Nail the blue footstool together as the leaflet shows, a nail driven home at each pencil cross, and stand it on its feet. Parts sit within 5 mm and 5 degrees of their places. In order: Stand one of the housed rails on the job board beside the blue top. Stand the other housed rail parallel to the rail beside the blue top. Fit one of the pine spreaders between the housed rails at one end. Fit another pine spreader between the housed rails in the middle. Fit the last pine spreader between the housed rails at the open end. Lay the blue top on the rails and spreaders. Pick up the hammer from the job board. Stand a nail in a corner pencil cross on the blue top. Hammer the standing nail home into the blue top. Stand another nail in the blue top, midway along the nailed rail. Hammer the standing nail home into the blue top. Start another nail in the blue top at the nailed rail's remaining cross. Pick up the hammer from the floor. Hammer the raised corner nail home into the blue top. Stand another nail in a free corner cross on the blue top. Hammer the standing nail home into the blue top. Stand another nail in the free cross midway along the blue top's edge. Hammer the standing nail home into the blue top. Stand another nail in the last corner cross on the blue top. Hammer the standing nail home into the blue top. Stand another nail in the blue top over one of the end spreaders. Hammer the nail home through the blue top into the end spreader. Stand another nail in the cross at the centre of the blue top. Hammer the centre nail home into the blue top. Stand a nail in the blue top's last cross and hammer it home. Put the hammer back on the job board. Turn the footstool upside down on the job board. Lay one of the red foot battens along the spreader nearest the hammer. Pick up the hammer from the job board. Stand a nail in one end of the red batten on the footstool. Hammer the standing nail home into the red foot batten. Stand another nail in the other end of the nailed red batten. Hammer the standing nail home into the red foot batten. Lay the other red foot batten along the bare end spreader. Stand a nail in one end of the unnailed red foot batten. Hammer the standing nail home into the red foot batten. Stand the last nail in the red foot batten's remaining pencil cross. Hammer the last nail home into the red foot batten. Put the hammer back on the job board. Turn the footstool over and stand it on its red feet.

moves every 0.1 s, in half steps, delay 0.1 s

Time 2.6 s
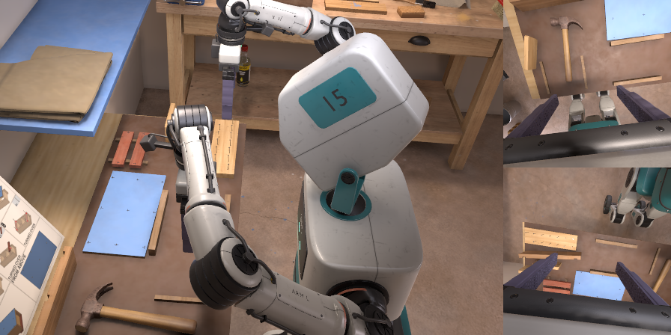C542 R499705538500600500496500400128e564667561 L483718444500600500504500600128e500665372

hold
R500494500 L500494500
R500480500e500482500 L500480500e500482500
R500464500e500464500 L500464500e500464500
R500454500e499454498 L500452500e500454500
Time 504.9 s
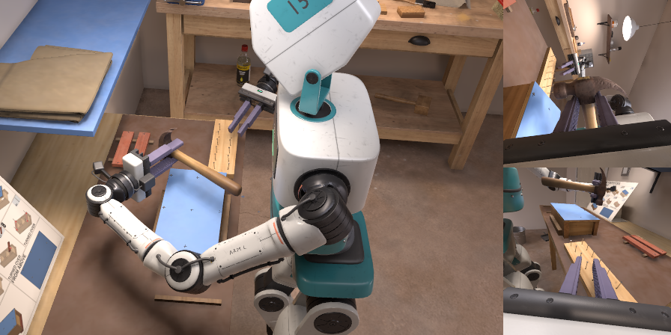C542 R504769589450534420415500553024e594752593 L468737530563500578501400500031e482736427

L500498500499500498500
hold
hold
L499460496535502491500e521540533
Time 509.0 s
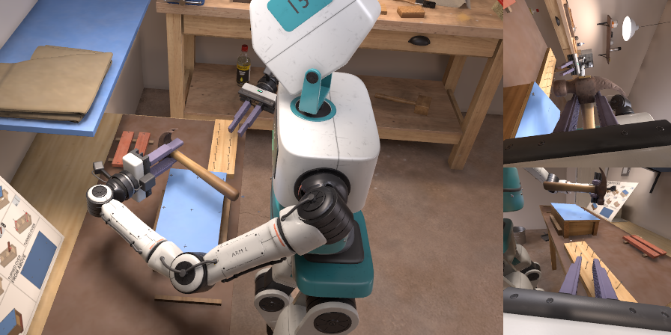C542 R504769589450534420415500553024e594752593 L468737530563500578500400500031e483739429

Le483468480
Le483468485
hold
hold
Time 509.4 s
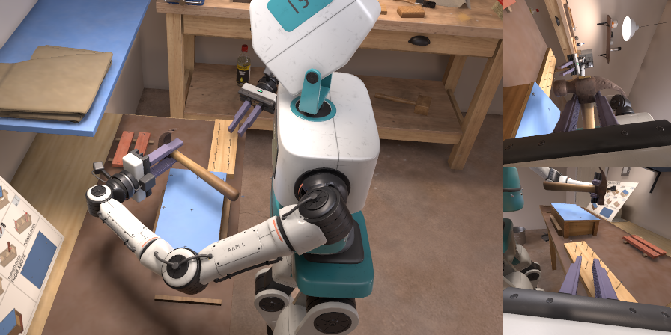C542 R504769589450534420415500553024e594752593 L468737530563500578500400500031e480733426

hold
L503460497529502487500e519540526
L504428492553504475500e537570556
L502448493540504481500e530552547
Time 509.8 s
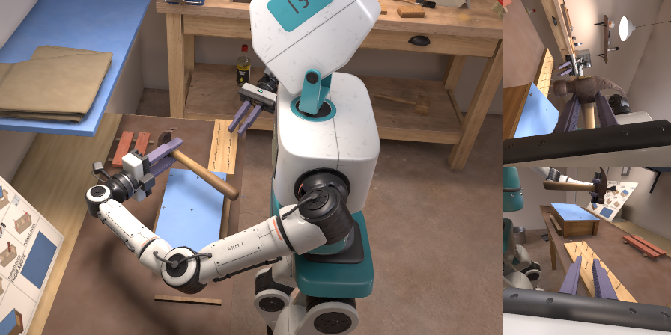C542 R504769589450534421415500553024e594752593 L468732529563485576494401486031e484741431

L503500501510500493500e515524520
L505618517462500493500
L510728530423500489500
L504616513462500493500
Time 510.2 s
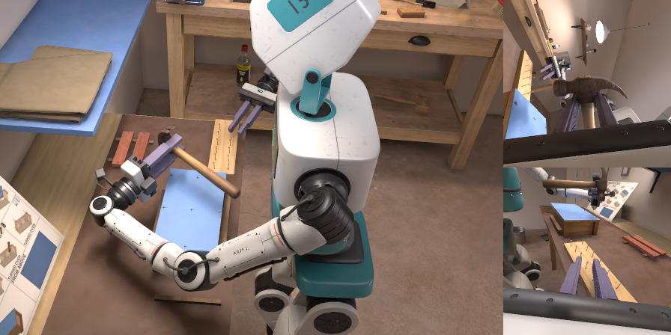C542 R504769589450534421415500553024e594752593 L469745531562487577485401495031e486744435

L496394487536498507500e498498488
L489338478557498507500
L495376483537500505500
L508558506479502498500
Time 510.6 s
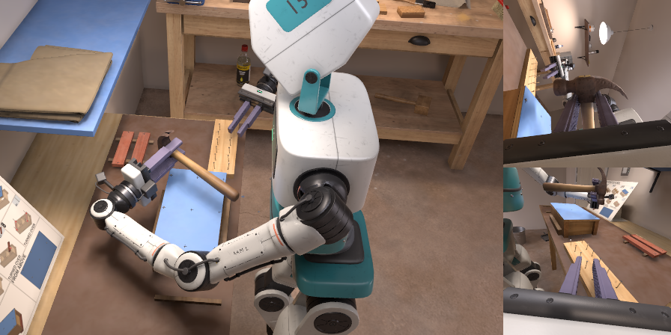C542 R504769589450534420415500553024e594752593 L468729529562473574488404475030e486744434

L509724529425500488500e502504508
L503640516455500491500
L496394487534498508500
L491338480552498511500e496496487
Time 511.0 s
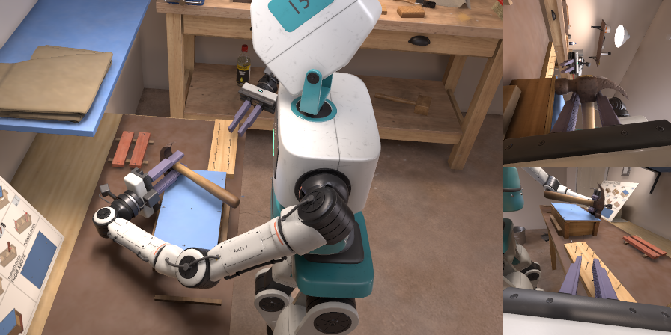C542 R505769589450534421415500553024e594752593 L470748531562487577484401496031e487745435

L495378483534500508500
L504560505477500499500
L507726529424500491500e503504510
L505640517455500491500e502504506
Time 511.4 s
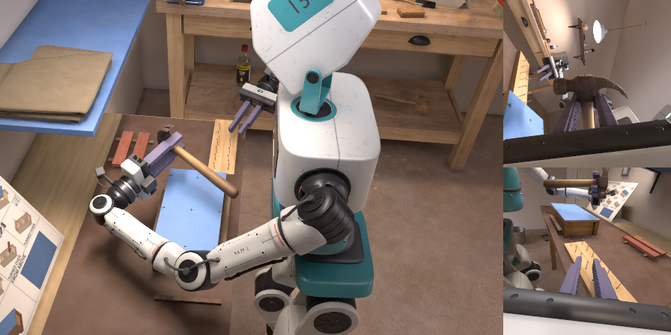C542 R504769589450534421415500553024e594752593 L469742531562484577486401491030e486744435

L496394489533498506500e499498490
L491338480556498510500e499502492
L495374483538500507500e494492500
L506558505480502498500e501500497
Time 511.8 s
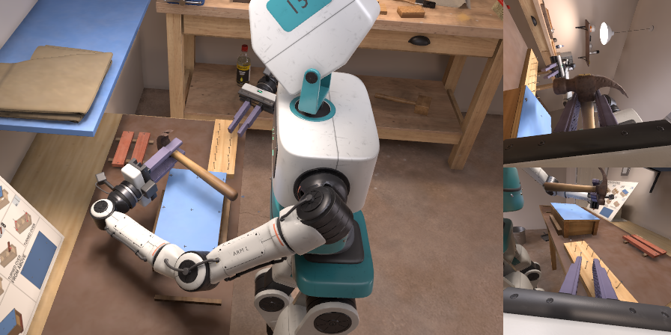C542 R504769589450534420415500553024e594752593 L468729529562474574488404476030e486744434

L507722529427500488500e503504510
L503640516455500491500
L498394488534498508500
L492362482537498518500
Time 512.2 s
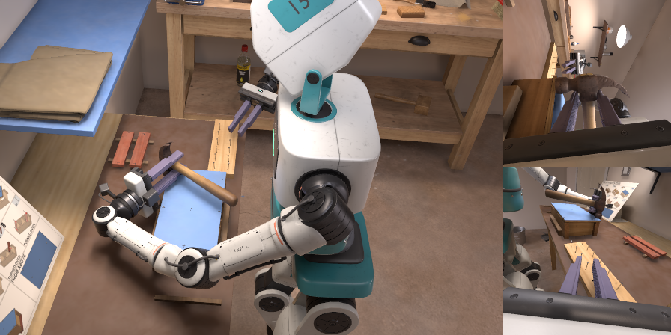C542 R505769589450534421415500553024e594752593 L470748531562488578485401497030e487745434

L491432490490500528500
L499524498462500525500
L498520501
L498502501496500501500
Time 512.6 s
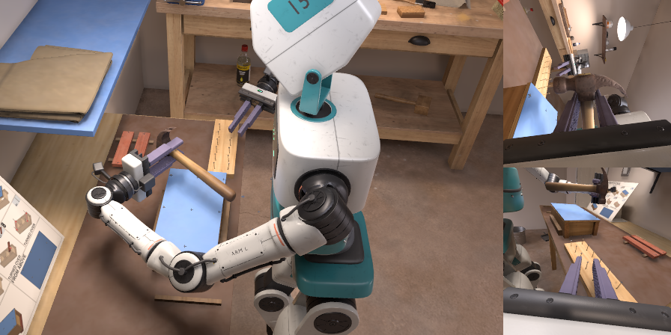C542 R504769589450534420415500553024e594752593 L468737530563500577500400500030e483739430

hold
hold
B496500500
B486500500
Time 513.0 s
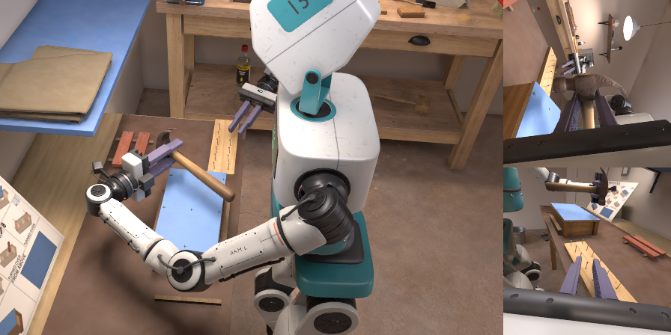C542 R504769589450534420415500553024e594752593 L468737530563500577500400501030e484739430

B473500500
B461500500
B451500500
B443500500
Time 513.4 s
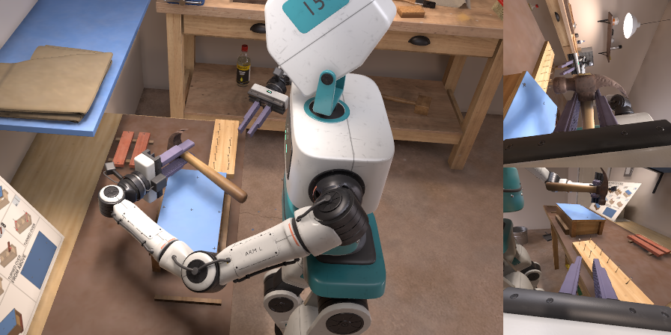C542 R517769589450534420415500553024e610752592 L481737530563500577500400500030e499739429

B439500500
B438500500
B440500500
B445500500
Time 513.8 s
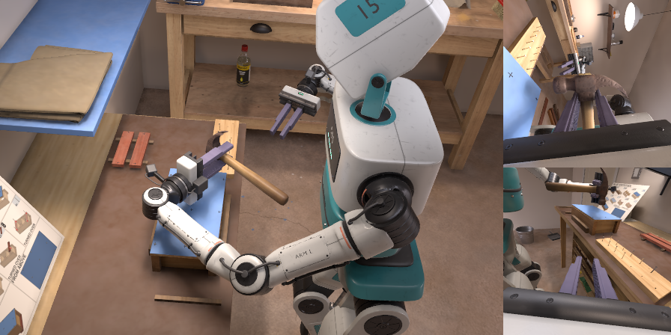C542 R544769588450534420415500553024e637752591 L508737529563500577500400500030e526739428

B453500500
B463500500
B475500500
B488500500
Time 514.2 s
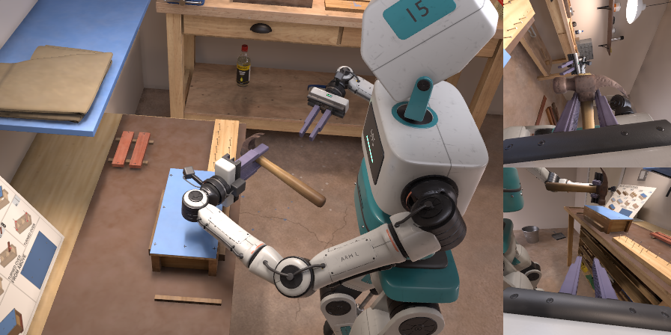C542 R563769587450534421415500553024e654752591 L527737528563500578500400500030e543739428

hold
hold
hold
hold
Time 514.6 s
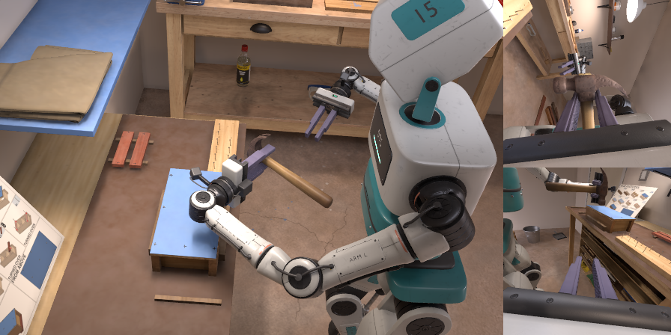C542 R564769587450534421415500553024e654752591 L528737528563500577500400501030e543739428

hold
hold
L500500500
R496498499
R482496497499498503500
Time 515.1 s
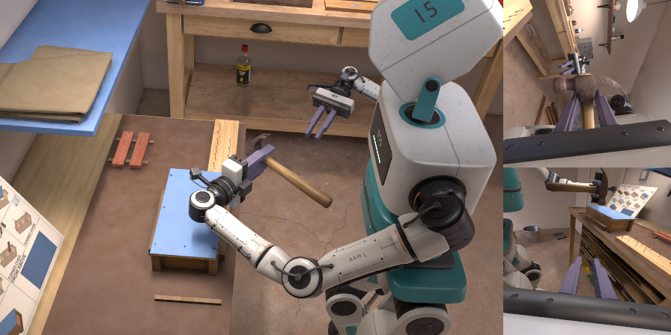C542 R565769587450534420415500553024e654752591 L528737528563500577500400500030e544739428

R460492492495496506500e473504521
R435488487492494507500e459502536
R415482485492494507500e444500547
R402476483492492507500e431498553
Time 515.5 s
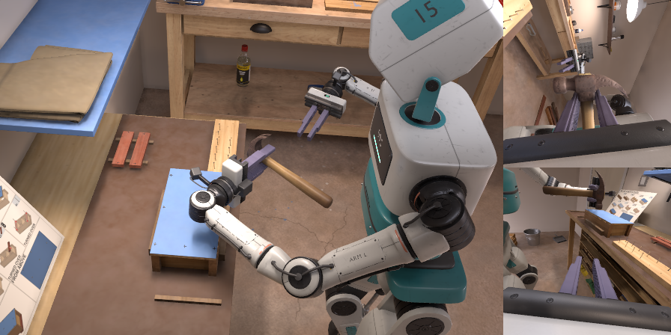C542 R554767585452529417413499550024e645752598 L528737528563500577500400501030e544739428

R393474481493494504500e421488556
R390474485494496502500e418478558
R392476490497498499500e419468557
R397480499503502497500e425458555
